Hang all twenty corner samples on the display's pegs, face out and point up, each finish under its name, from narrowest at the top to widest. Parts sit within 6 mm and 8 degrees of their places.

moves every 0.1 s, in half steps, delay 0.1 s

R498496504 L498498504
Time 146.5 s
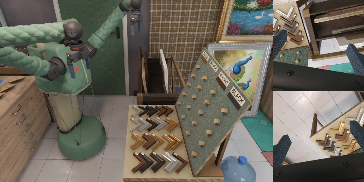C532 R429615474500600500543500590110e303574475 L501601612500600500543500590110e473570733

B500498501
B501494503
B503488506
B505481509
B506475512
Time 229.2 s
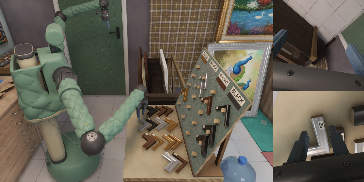C532 R509728521500600500571500570038e447679411 L426618729500600500452500588110e307597754

hold
R500498500
hold
hold
hold
R496528500e507476500
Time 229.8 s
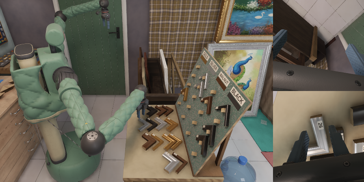C532 R509728521500600500571500570038e447678411 L426618729500600500452500588110e307597754

R496556500500502500500e510470501
R497552499
R497530499
R497512499
hold
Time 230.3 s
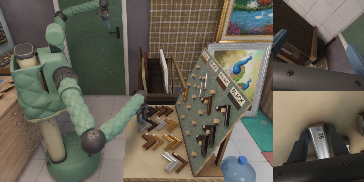C532 R509739521500600500572500570038e448676411 L426618729500600500452500588110e307597754

R497496499
hold
R497496499500500500462
hold
hold
hold
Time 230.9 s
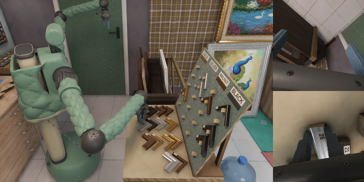C532 R509739521500600500572500570025e448676411 L426618729500600500452500588110e307597754

R497494499
R500474500500500496500
R504452500500500488500
R528436500500500477500
R557430499500500468500
R576430500498500462500
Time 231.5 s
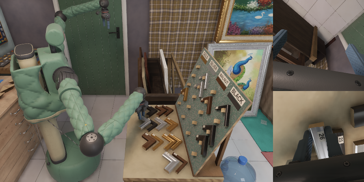C532 R513729521512599500571491570025e446680411 L426618729500600500452500588110e307597754

R585436499500500461500
R587440498500500461500
R587440498499500459500
R585438499497500460500
R585440499498500462500
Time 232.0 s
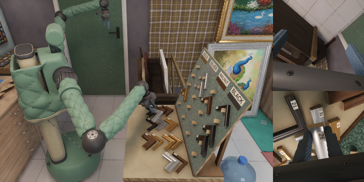C532 R535714521543590500565469570025e449675412 L426618729500600500452500588110e307597754

R585436499500500461500
R583436500500500461500
R585434499500500461500
R582434498500498461500
R582432498499500459500
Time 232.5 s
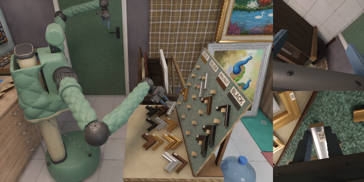C532 R559698521572570499550449570025e453664413 L426618729500600500452500588110e307597754

R581432499499500459500e528428521
R581432499500500461500e526426522
R578438499501500462500e528428525
R563448501500500468500e530442529
R545466502499500478500e525452523
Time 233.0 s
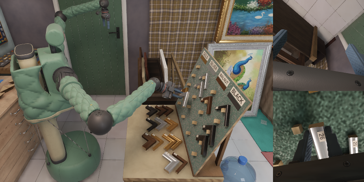C532 R584680520593537499527434570025e460646419 L426618729500600500452500588110e307597754

R523482500499498487500e517468518
Re511482512
hold
hold
hold
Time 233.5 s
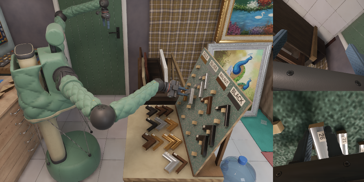C532 R588677520596529499521432571025e461644420 L426618729500600500452500588110e306597754

hold
R515502498
R531506498498500501500
R535508500
R528508500
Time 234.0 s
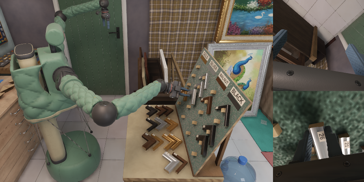C532 R593679520596530499521433571025e463641422 L426618729500600500452500588110e306597754

R513506499
R504504500
R498502501
hold
hold
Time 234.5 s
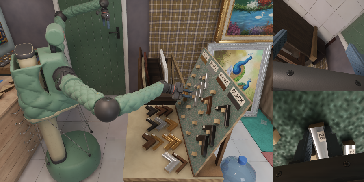C532 R597681520596530499521433571025e466637425 L426618729500600500452500588110e306597754

hold
R497496499
hold
R496494498
hold
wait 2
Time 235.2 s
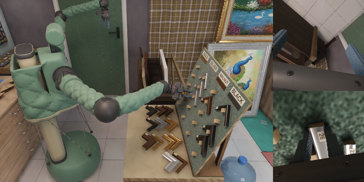C532 R597681520595530499521433571025e466638424 L426618729500600500452500588110e306597754

R497496502500500500523
hold
hold
hold
R486492499499500503500
R463488501501500506500
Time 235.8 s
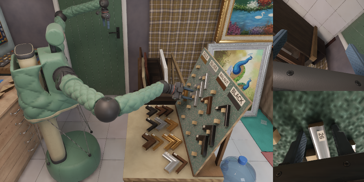C532 R596681520595530499522433571048e465638424 L426618729500600500452500588110e306597754

R444494507501500513500
R428514519499502526500
R424530533500500535500
R426544540499500538500
R428554544500500539500
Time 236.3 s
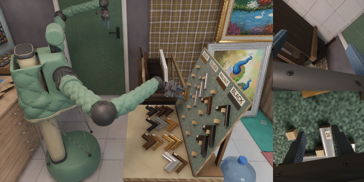C532 R582684524588547499534438571048e462640421 L426618729500600500452500588110e306597754

R431554545500500539500
R430552543500500539500
R428550544502500538500
R428550544502500538500
R428550544500500539500
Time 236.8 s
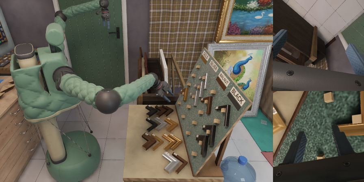C532 R561701538563578499555456570048e469624431 L426618729500600500452500588110e307597754

R427548545500500539500
R428546544501500537500
R427548545502500538500
R426548543502500538500
R426546543502500538500e541488555
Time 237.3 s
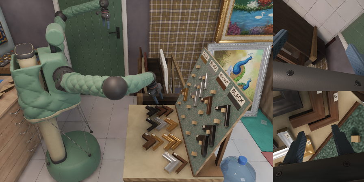C532 R541716550531595499568478570048e478615444 L426618729500600500452500588110e306597754

R427544542502500538500e541498555
R436542537501498534500
R456534523501500525500
R473522513500500516500
hold
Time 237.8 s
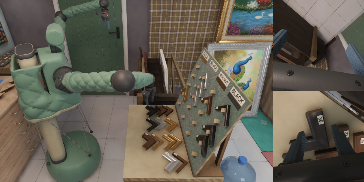C532 R526728559502600500571499570048e486615454 L426618729500600500452500588110e306597754

R496498500501500502500
hold
hold
hold
R499498498
R501498497
